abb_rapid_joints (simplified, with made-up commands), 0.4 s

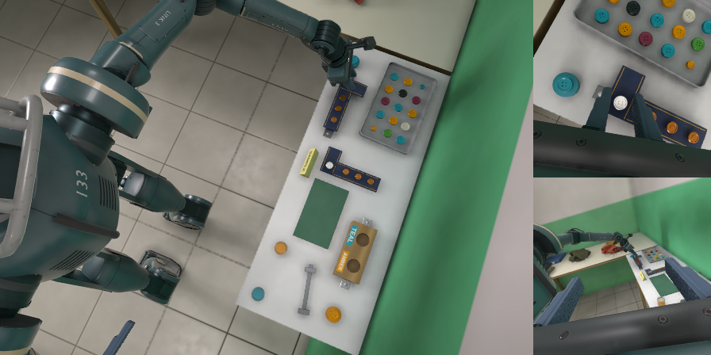R joints 21 24 14 133 -72 85 -22, 337 -130 1173, 13 99 -8, 99 -13 -3, 110. L joints 35 81 -52 75 -98 43 8, 474 614 857, 46 12 -88, 24 -97 -1, 29. Torso joints 407. Base. Camera 448 52 1847, -8 21 -97, 92 38 0
T_ROB_R: MoveAbsJ [20.5,23.8,14.4,132.8,-71.6,84.8,-22.4], v10, fine, tool0;
T_ROB_R: g_MoveTo 110.0;
T_ROB_L: MoveAbsJ [35.1,80.5,-52.5,75.2,-98.0,43.3,8.5], v10, fine, tool0;
T_ROB_L: g_MoveTo 28.6;
Set_torso [407.5];
Set_base [0.0,0.0,0.0];

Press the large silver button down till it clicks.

T_ROB_L: MoveAbsJ [48.6,69.1,-51.7,58.8,-101.0,70.9,-2.8], v200, fine, tool0;
Set_base [0.1,0.0,0.0];
